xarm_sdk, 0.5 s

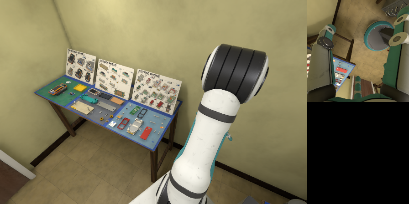R 231 -417 276, 0 0 -100, 0 100 0, 158, tips 0 -90 147, 113 -37 129, 53 73 147, -53 73 147, -113 -37 129. Base. Camera 5 132 972, 58 -43 -69, -60 -80 0
arm.set_servo_cartesian([230.9, -416.9, 275.7, 179.8, 0.0, -180.0])
arm.set_gripper_position(850)
arm.move_thumb(0.0, -90.1, 146.6)
arm.move_index(112.7, -36.7, 129.3)
arm.move_middle(52.8, 72.7, 146.7)
arm.move_ring(-52.8, 72.7, 146.7)
arm.move_little(-112.7, -36.7, 129.3)
base.move(0.0, 0.0, 0.0)

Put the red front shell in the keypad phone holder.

arm.set_servo_cartesian([230.8, -415.3, 276.1, 179.9, 0.0, -180.0])
arm.move_thumb(0.0, -89.8, 146.7)
arm.move_index(113.1, -37.0, 129.2)
arm.move_little(-113.1, -37.0, 129.2)
base.move(39.9, 52.3, -5.9)
